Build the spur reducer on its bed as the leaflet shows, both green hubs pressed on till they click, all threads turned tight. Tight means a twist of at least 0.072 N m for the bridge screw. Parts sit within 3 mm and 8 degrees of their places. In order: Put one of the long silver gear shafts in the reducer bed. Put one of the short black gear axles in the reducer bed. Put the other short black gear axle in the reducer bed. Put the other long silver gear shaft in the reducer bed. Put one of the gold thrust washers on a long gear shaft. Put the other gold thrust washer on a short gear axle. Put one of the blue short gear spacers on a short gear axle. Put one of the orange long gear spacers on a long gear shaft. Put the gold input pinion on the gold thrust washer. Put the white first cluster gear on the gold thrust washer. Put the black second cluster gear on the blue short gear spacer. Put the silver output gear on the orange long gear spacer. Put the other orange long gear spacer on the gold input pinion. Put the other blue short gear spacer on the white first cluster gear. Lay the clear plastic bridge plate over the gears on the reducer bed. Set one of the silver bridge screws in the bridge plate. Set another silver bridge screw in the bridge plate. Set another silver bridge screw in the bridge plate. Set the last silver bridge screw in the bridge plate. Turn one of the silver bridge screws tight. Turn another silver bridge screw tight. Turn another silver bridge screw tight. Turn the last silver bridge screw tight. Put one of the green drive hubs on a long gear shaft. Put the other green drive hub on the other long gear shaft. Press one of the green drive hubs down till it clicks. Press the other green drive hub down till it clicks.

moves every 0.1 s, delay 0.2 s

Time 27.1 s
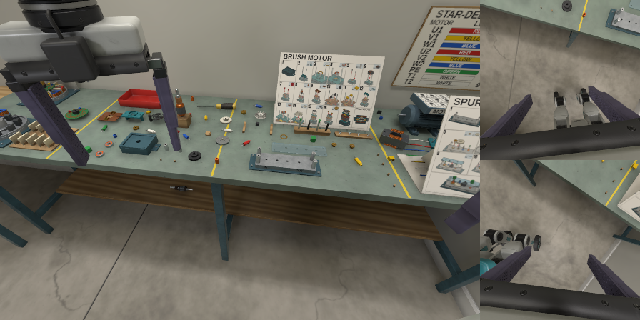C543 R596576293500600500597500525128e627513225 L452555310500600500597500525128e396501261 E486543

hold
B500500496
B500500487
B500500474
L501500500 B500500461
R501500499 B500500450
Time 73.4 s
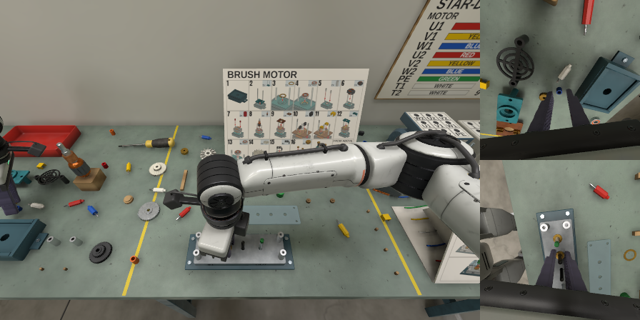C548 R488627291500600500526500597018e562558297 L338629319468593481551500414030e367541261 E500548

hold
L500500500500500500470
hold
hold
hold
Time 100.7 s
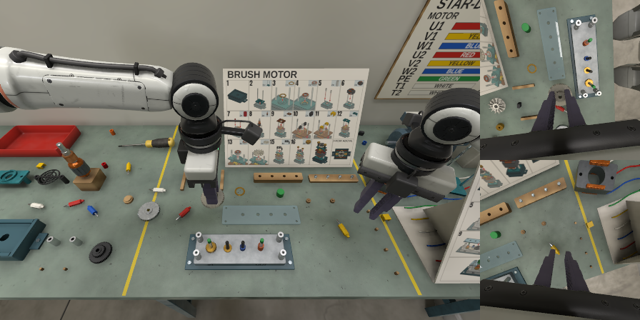C548 R567610306500600500587500450022e624547257 L480605311500600500500500400022e407525295 E500548

L513516464e515506505
L507520481
L503514493
hold
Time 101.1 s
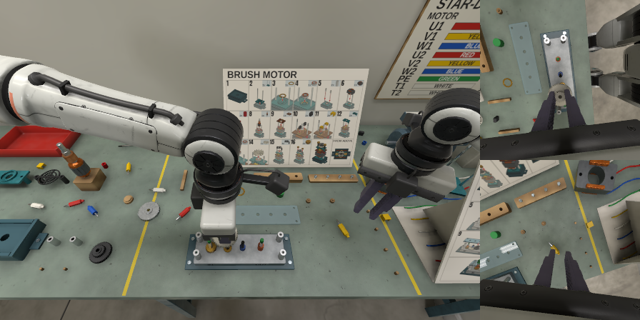C548 R567610306500600500587500450022e624547257 L487611292500600500500500400022e414525298 E500548

hold
hold
L500503501
L500506501
L500509500
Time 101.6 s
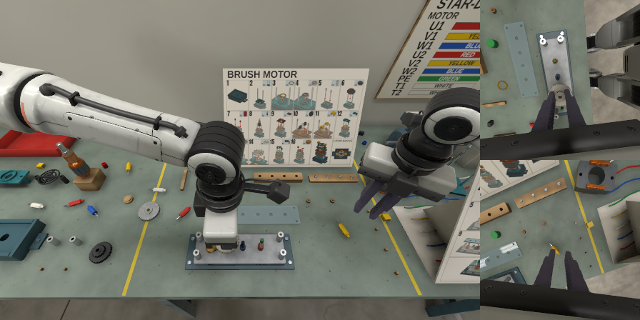C548 R567610306500600500587500450022e624547257 L488613291500600500500500400022e415527298 E500548

L500511500
L500516500
L499521500
L499518500
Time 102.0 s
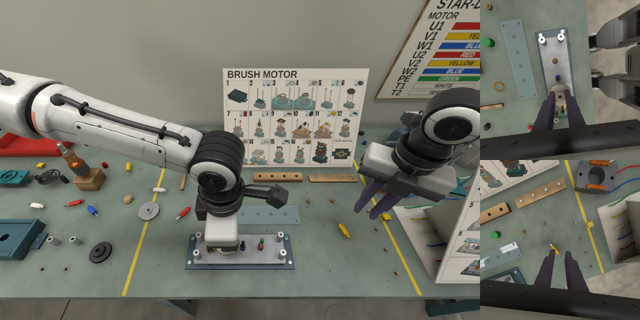C548 R567610306500600500587500450022e624547257 L488617291500600499500499400022e416529298 E500548

L500510500
L500504500
hold
hold
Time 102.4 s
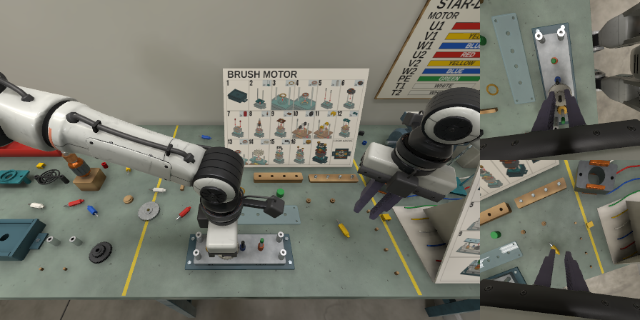C548 R567610306500600500587500450022e624547257 L488624291500600500500500400022e416534299 E500548

L500501500500500500510
hold
hold
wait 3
L500492500
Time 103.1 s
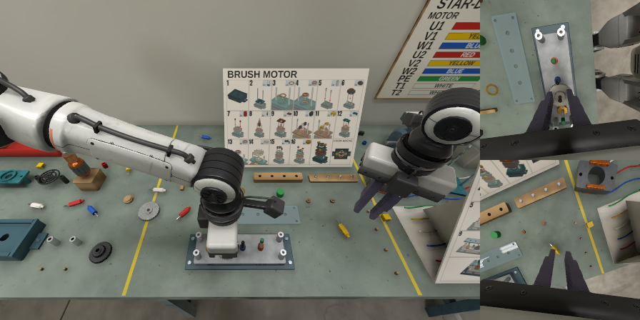C548 R567610306500600500587500450022e624547257 L488624291500600500500500400032e417534299 E500548

L500480500
L494474500
L483474500e482482493
L465480500500500500510e464484486
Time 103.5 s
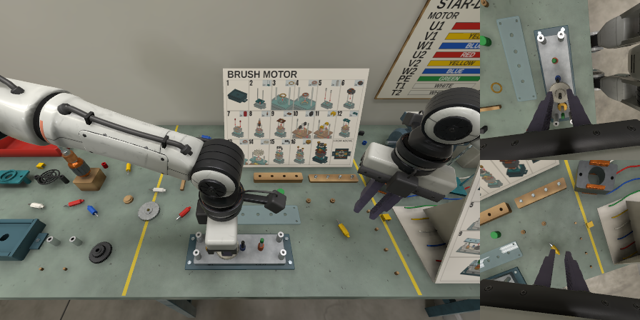C548 R567610306500600500587500450022e624547257 L488618291500600500500500400032e416532298 E500548

L448489500e449492477
L438497499e441496468
L435500499e438500459
L435500499
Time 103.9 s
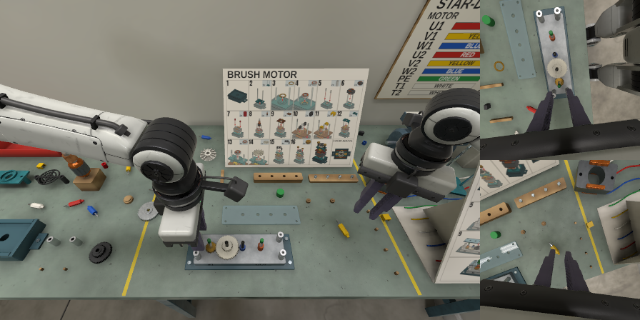C548 R567610306500600500587500450022e624547257 L470611291501600500500500400033e400526292 E500548

L435500499
L435501499
L435501499
L438506500
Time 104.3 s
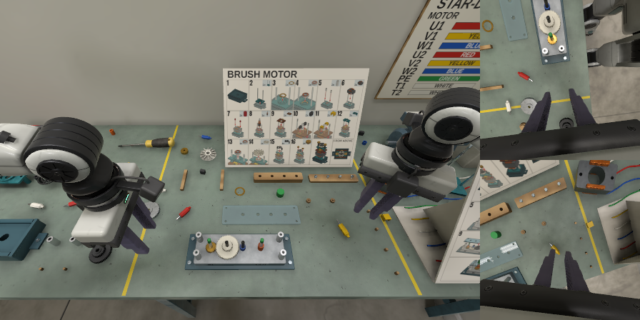C548 R567610306500600500587500450022e624547257 L445611291501600500500500400042e374527270 E500548

L443513500
L455520500
L473525500
L488522500
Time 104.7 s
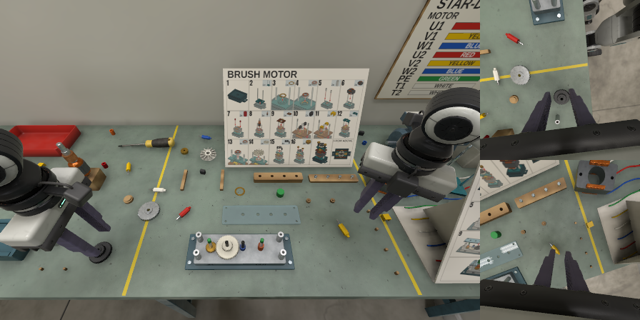C548 R567610306500600500587500450022e624547257 L416615290501600500500500400042e360533244 E500548

hold
L499502500
hold
hold
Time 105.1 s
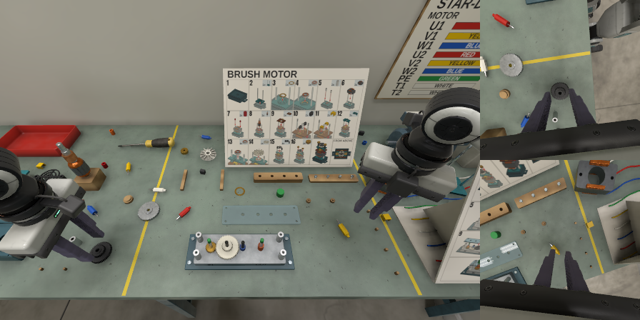C548 R567610306500600500587500450022e624547257 L411622290500600500500500400042e359536239 E500548

L499506500
L498512500
L498515500e500500504
L499514500e500499506
L500511500
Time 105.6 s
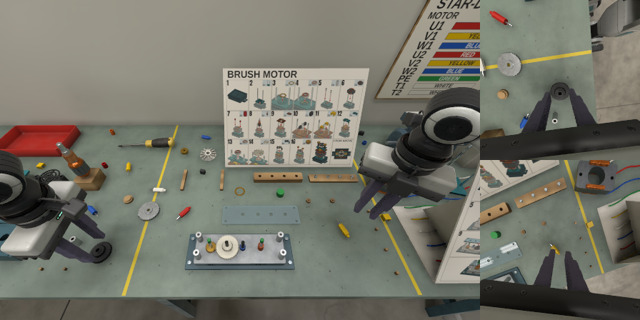C548 R567610306500600500587500450022e624547257 L410625290500600500500500400042e359536240 E500548

L500508500
L500504500
hold
hold
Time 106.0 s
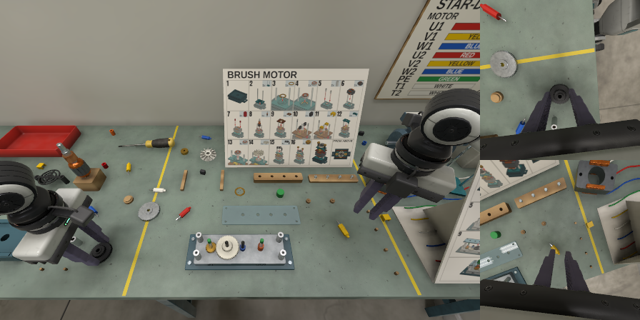C548 R567610306500600500587500450022e624547257 L410630290500600500500500400042e359537241 E500548

L500500500500500500460
hold
hold
hold
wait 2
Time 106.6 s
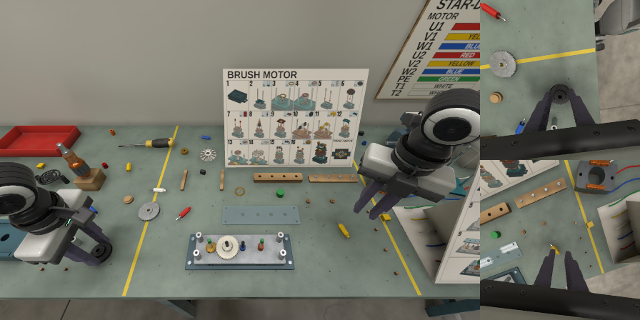C548 R567610306500600500587500450022e624547257 L410630290500600500500500400040e359537242 E500548

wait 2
L501486500
L503472500
L510462500
L519459501
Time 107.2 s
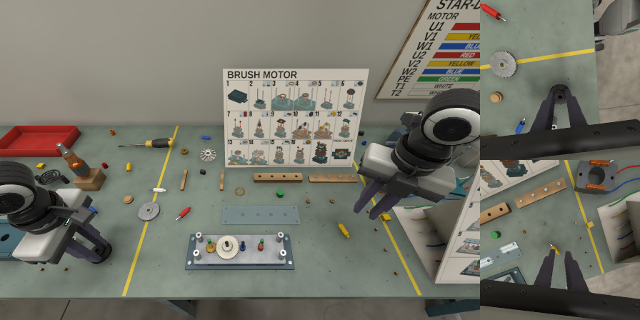C548 R567610306500600500587500450022e624547257 L410628290500600500500500400025e359536241 E500548

L533463501
L545471500e514481540
L553481501
L558489501
